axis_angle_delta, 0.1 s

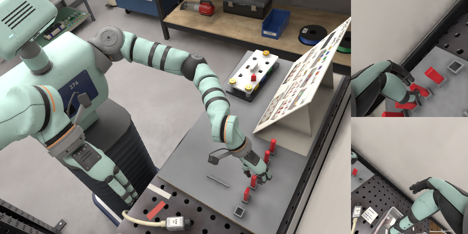R 525 -111 402, 0 0 -100, 100 0 0, 81, tips 13 -10 103, 18 89 104, 3 89 105. L 671 187 87, 0 0 -100, -99 -11 0, 22, tips 13 -23 104, 18 -58 105, 4 -58 105. Base. Camera 823 -149 866, -51 38 -78, 75 64 -18

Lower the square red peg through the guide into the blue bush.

right position: 0.0 0.0 0.0
left position: -0.1 0.0 -0.2; gripper: 2.0; thumb: 0.0 -0.2 0.0; index: 0.0 0.1 0.0; middle: 0.0 0.1 0.0
base: 0.0 0.0 0.0
